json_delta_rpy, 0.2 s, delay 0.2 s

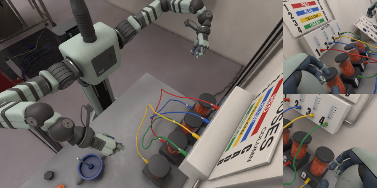R 481 -251 278, 2 41 -91, 99 11 7, 13, tips 14 21 90, 14 57 91, 5 36 62, -8 34 55. L 466 302 286, -3 -53 -85, -76 56 -33, 14, tips 14 -21 90, 14 -58 92, 6 -36 62, -8 -33 55. Base. Camera 675 -316 861, -38 40 -83, 75 66 -3

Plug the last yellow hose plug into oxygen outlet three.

{"right": {"position": {"x": -4.2, "y": -15.9, "z": 2.9}, "rotation": {"roll": 2.3, "pitch": -4.5, "yaw": 10.1}}}
